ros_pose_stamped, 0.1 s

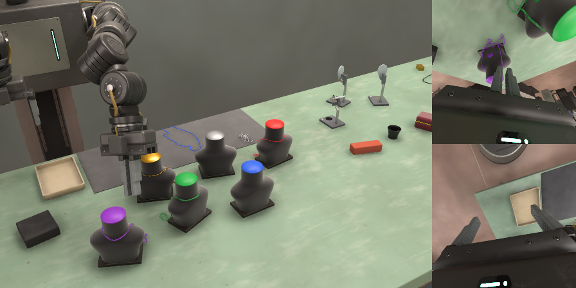R 449 -83 153, 0 0 -100, 0 100 0, 110. L 816 133 129, 45 -15 -88, 69 69 23, 8. Camera 1556 20 684, -79 32 -53, 40 92 -3
right_pose: {position: {x: 0.4491, y: -0.0825, z: 0.1526}, orientation: {x: 0.002, y: 1.000, z: 0.000, w: 0.001}}
right_gripper: {position: 0.1100}
left_pose: {position: {x: 0.8164, y: 0.1329, z: 0.1288}, orientation: {x: 0.395, y: 0.886, z: 0.024, w: 0.243}}
left_gripper: {position: 0.0081}

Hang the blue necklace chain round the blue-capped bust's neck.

right_pose: {position: {x: 0.4489, y: -0.0820, z: 0.1530}, orientation: {x: 0.002, y: 1.000, z: 0.000, w: 0.001}}
left_pose: {position: {x: 0.7875, y: 0.1588, z: 0.1488}, orientation: {x: 0.358, y: 0.907, z: 0.017, w: 0.221}}
left_gripper: {position: 0.0161}
